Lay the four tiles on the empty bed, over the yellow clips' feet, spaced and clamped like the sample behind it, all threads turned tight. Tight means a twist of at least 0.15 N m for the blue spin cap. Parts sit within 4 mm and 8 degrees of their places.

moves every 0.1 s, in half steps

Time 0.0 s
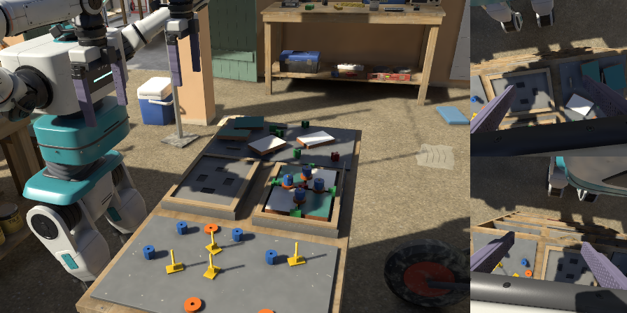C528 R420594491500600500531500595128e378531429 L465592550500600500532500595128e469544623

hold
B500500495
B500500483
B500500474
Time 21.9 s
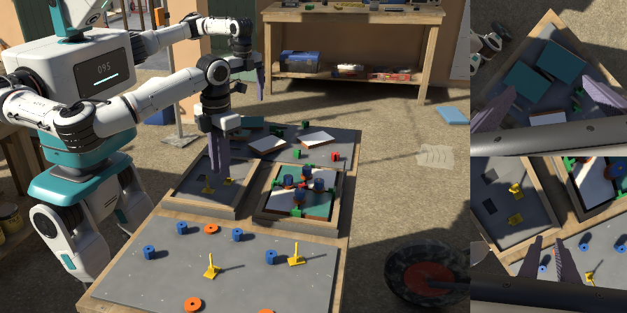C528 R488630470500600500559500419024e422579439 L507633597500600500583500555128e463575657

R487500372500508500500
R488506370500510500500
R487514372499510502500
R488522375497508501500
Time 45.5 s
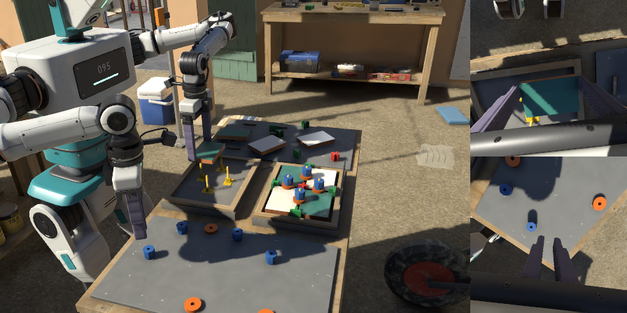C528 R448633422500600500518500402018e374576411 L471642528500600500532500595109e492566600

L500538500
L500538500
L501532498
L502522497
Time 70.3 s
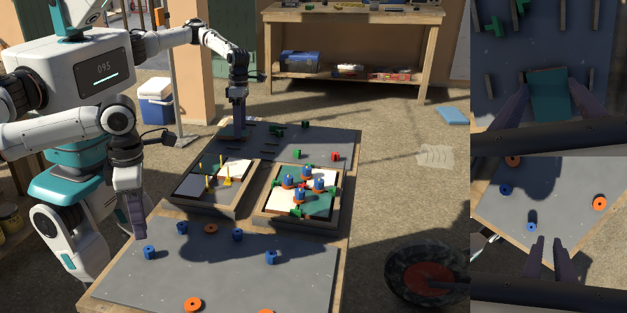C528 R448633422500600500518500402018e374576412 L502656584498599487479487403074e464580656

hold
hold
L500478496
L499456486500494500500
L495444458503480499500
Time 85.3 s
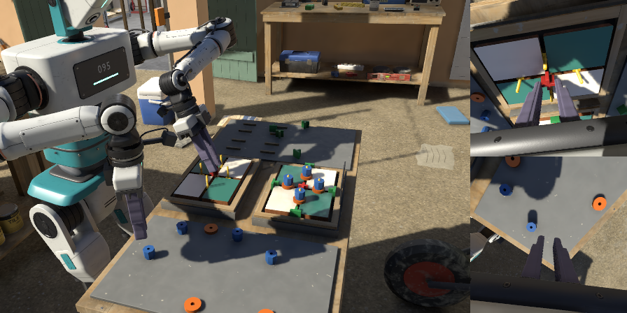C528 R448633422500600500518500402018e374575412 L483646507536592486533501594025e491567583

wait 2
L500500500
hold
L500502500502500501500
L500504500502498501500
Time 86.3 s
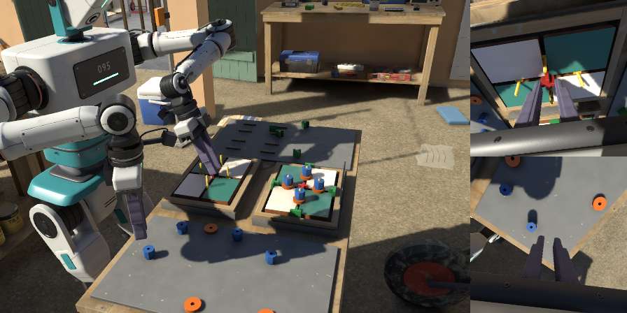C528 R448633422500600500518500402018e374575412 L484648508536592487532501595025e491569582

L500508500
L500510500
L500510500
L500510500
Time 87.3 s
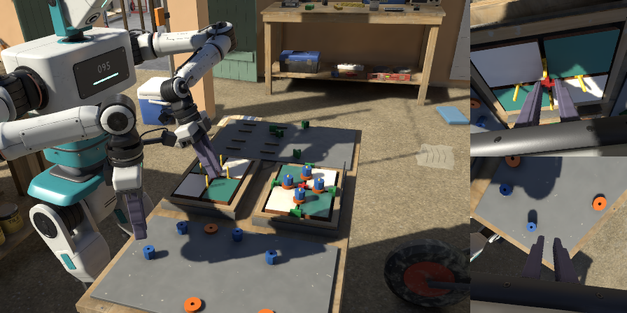C528 R448633422500600500518500402018e374575412 L484651508536592487532501595025e491570582

hold
hold
hold
L500492500
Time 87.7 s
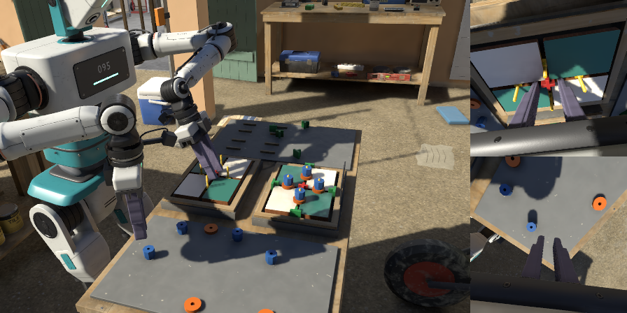C528 R448633422500600500518500402018e374575412 L484651508536592487532501595036e491571582

L502472501
L507452509502500501496
L521442531502498504500
L540442554502496508500
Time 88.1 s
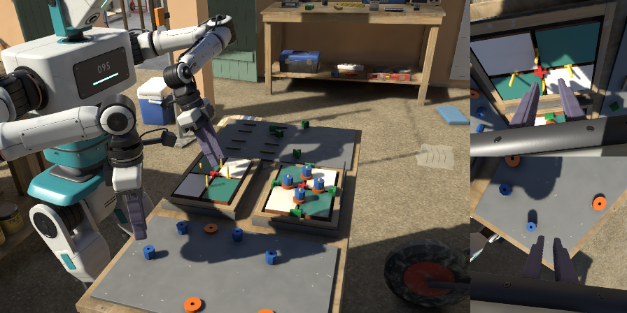C528 R448633422500600500518500402018e374575412 L486642510535593488532500595036e491566587

L556452575503494511500e499478592
L563464586505492512500e495488599
L565476591506492513500e491500599
L568484593505492515500e485504593
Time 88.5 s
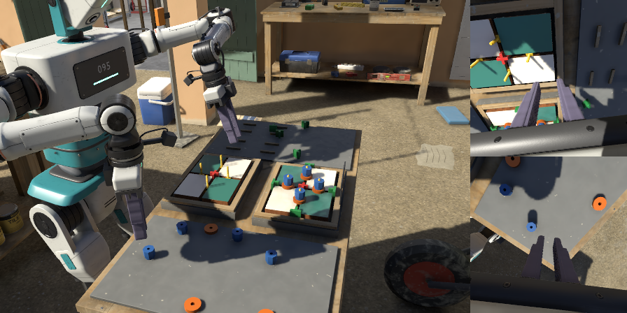C528 R448633422500600500518500402018e374575412 L501633531525596492526501596032e490564608

L570490594504492514500e481508584
L568496593505494512500e480512574
L568500593506494513500e481512561
L568506593505492515500e481514552
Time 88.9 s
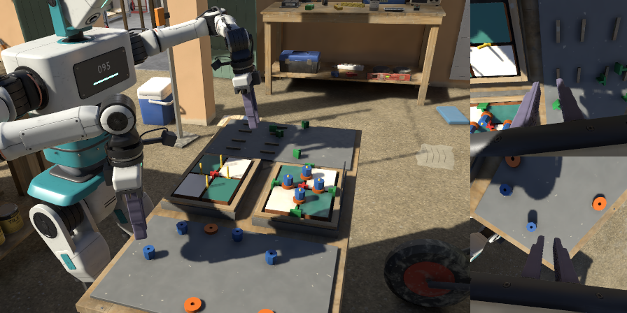C528 R448633422500600500518500402018e374575412 L516632552515599496521501598032e486566625

L568512593504492514500e484512539
L568516591505492512500
L566522590505492512500
L562532585503494511500
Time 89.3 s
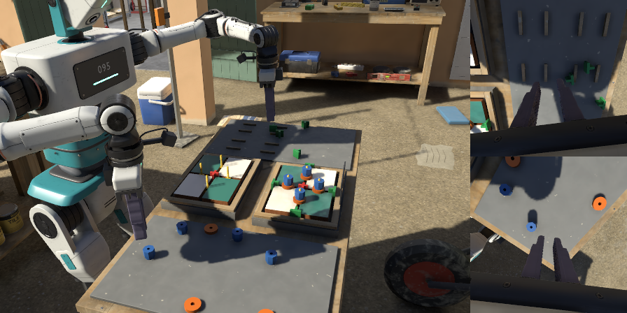C528 R448633422500600500518500402018e374575412 L530637572504600499515500599032e483570632

L552542570502496508500
L538548550503496506500
L520544526
L508532507
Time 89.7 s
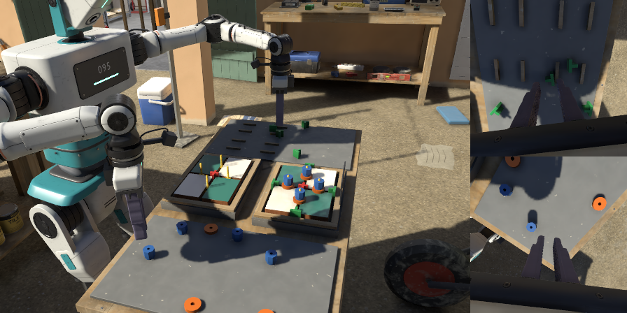C528 R448633422500600500518500402018e374575412 L537646581500600500513500599032e483574633

L502516501
L500504500500500500500
hold
hold
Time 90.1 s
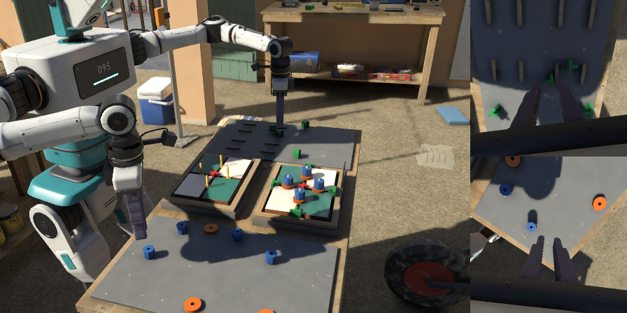C528 R448633422500600500518500402018e374575412 L537647581500600500513500599032e483575633

L500520500500502500500
L499540502500504500500
L499540502e500508500
L500526500
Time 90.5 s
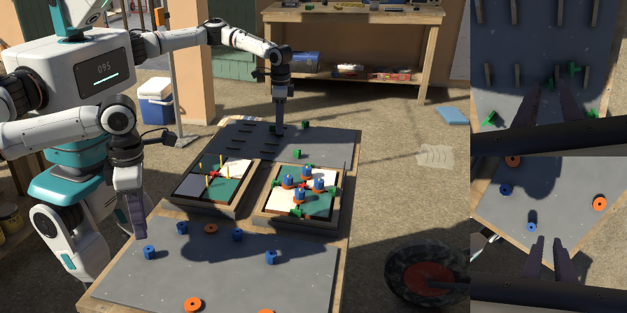C528 R448633422500600500518500402018e374575412 L537654581500600500515500599032e484576632

L501514498
L500510500
hold
L500502500
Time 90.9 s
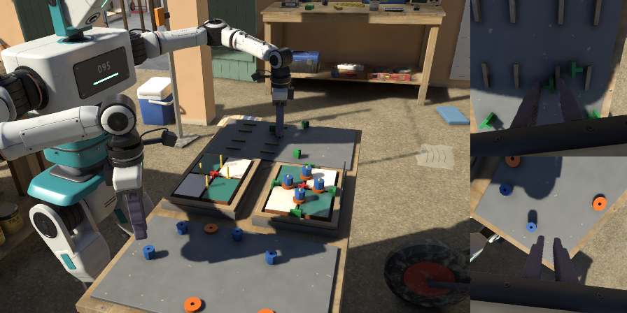C528 R448633422500600500518500402018e374575412 L537656581500600500515500599032e484577632

L500500500500500500468
hold
hold
hold
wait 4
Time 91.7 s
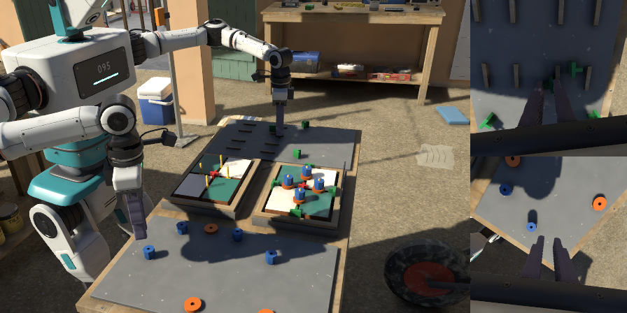C528 R448633422500600500518500402018e374575412 L537656581500600500515500599018e484577632

L497482498
L490464489500502500500
L465458465500504500500
L440464440500506500500
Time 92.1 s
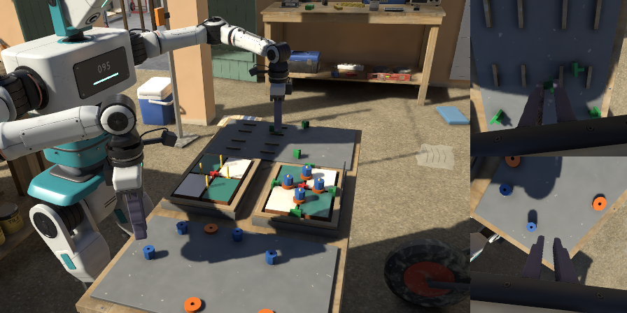C528 R448633422500600500518500402018e374575412 L534650577500600500516500599018e483575633

L423472422500508500500e505482487
L414480413499510502500e512480472
L409488410499510502500
L409494410499510502500
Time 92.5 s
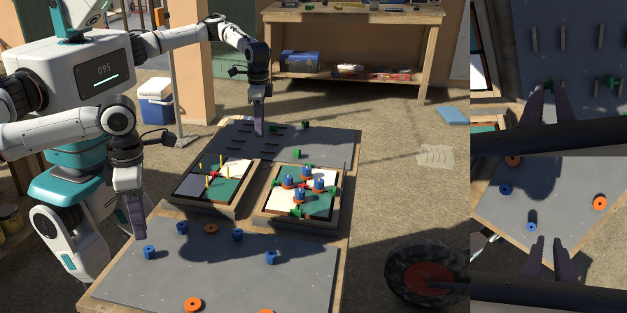C528 R448633422499600500518500402018e374576412 L516645559501600500523500597018e486572628

L411496411499510502500
L414500413501508503500
L424502423499508502500e519492437
L439506439499506502500e513494450
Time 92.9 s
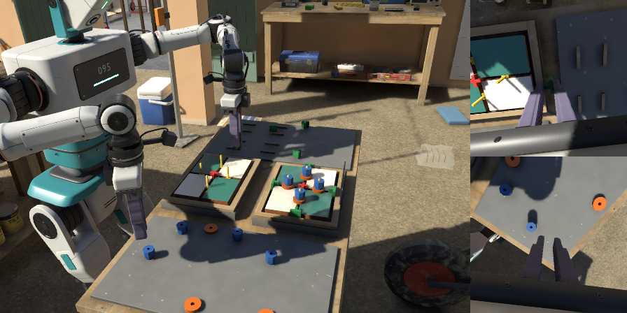C528 R448633422500600500518500402018e374576412 L497645541500600501530499596018e490570615

L460512461499504502500e509502466
L480518479e505508480
L493512491e502506497
Le500498500
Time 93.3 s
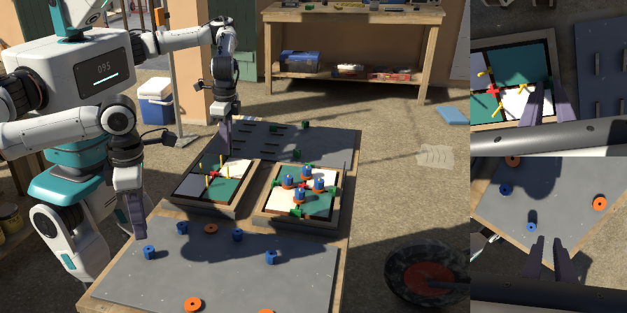C528 R448633422500600500518500402018e374575412 L491648535499600501531500595018e491571609

hold
hold
hold
L502502501500502500500
L502504501
